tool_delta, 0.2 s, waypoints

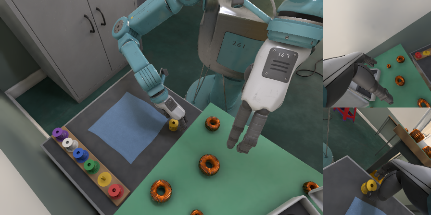R 36 698 352, 0 100 0, 76 0 -65, 49, tips 15 15 124, 21 78 125, 4 79 126. L 137 319 171, 0 100 0, 35 0 94, 96, tips 15 12 123, 21 -106 124, 4 -106 125. Base. Camera 1358, -2 86 51, 100 2 0

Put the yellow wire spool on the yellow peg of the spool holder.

R500500513500500500490t500505500i499496500m500495500 L500500500 B500500500
